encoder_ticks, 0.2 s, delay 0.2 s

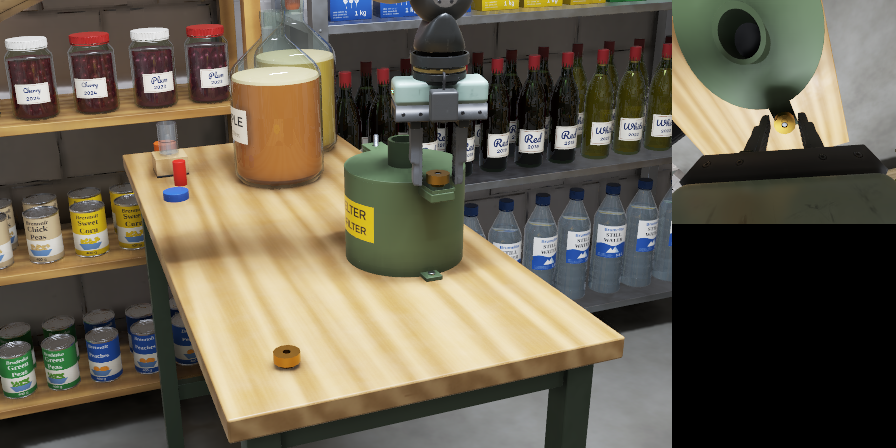R joints -26 64 -47 61 44 71 89, 711 48 148, 0 0 -100, 96 -28 0, 40. Torso joints 492. Camera 271 -858 462, 30 89 -35, 94 -33 -2
1757,2780,1510,2745,2554,2856,3061,40,492

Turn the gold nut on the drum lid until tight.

1796,2747,1608,2745,2460,2824,2492,40,492
